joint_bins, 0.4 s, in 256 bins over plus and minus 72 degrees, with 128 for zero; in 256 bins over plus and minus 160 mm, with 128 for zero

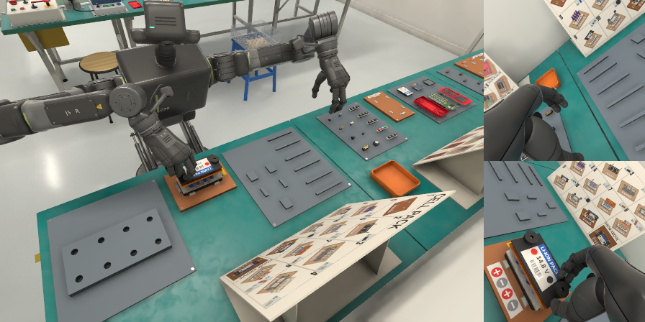R joints 143 49 -95 120 92 -70 46, 503 -111 85, 0 -1 -100, 87 50 0, 31, tips 15 23 125, 23 69 125, 6 70 125, -10 40 66, -22 39 60. L joints 135 77 -73 107 88 -95 31, 504 388 147, 0 -1 -100, -100 -1 0, 74, tips 15 -2 124, 24 -91 126, 7 -91 125, -10 -40 66, -21 -39 59. Torso joints 73. Base. Camera 960 -217 639, -55 37 -75, 50 86 5

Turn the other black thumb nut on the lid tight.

106 126 147 103 171 121 26 83 128 128 128 128 128 128 128 128 128 128 128 128 128 128 128 128 128 128 128 128 128 128 195 128 128 128 128 128 128 128 128 128 128 128 128 128 128 128 128 128 128 128
